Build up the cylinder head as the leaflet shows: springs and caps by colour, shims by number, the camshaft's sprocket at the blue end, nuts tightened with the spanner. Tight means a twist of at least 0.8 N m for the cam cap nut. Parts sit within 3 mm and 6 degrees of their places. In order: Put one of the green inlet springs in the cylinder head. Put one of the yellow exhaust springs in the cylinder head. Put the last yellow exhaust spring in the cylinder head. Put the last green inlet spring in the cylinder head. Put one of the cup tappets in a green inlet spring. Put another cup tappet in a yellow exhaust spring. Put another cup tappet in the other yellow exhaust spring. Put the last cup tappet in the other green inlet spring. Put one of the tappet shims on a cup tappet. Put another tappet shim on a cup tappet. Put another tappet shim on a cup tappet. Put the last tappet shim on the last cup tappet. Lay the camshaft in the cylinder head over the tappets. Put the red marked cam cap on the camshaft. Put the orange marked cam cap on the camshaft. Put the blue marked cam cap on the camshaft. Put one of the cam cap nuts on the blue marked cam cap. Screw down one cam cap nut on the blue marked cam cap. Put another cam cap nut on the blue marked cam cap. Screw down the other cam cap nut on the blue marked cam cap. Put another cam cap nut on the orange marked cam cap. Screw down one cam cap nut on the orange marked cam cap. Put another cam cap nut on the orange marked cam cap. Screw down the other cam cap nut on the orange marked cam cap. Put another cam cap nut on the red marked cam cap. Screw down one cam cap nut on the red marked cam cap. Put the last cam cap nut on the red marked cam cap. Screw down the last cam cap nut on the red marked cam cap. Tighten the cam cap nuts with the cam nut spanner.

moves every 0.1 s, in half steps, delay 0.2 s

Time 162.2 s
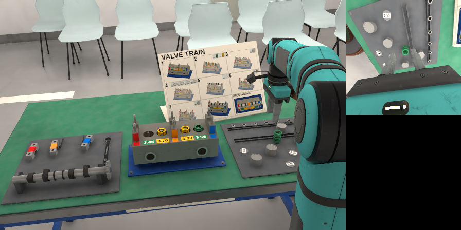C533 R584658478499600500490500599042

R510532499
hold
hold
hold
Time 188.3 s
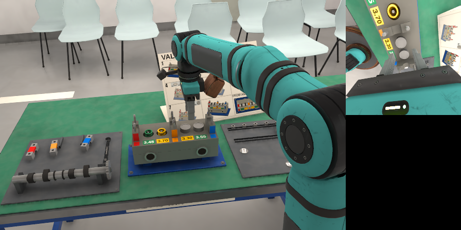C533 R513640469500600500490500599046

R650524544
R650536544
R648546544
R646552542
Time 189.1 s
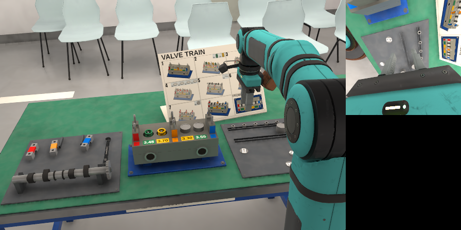C533 R564649485499600500490500599041

R625572535
R606572529
R572562520
R541548510
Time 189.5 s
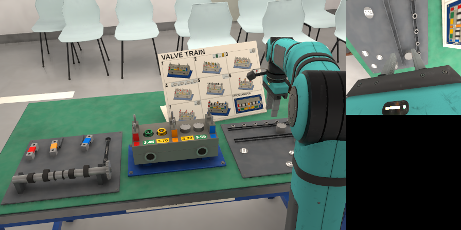C533 R588662492499600500490500599041

R518526504
hold
R500502500
hold
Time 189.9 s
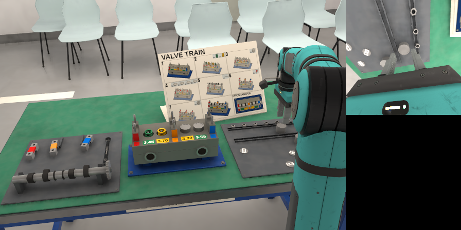C533 R596670495500600500490500599041

hold
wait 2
R496496498
hold
hold
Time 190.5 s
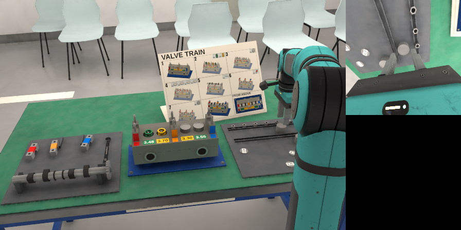C533 R596670495500600500490500599041

R498498500
hold
hold
hold
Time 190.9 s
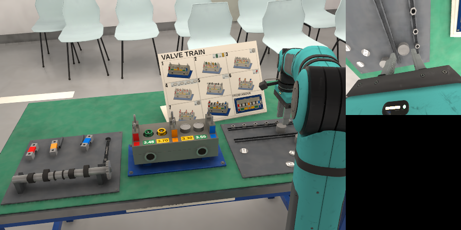C533 R595670495500600500490500599041

R498512498
R500528498
R500538500
R500538500
R498530498
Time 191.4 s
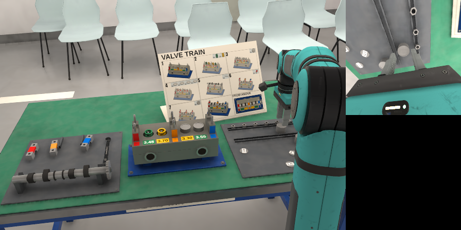C533 R595673495500600500490500599041

R498520498
R498508498
hold
hold
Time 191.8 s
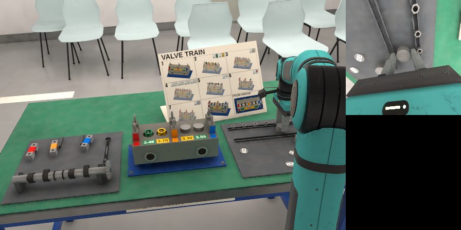C533 R595679495500600500490500599041

hold
R500498498502500500460
hold
hold
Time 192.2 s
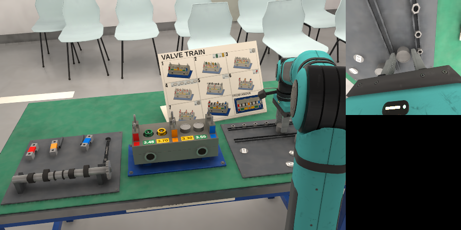C533 R595679495500600500490500599034

hold
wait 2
R496474498
R492446497
R477408494
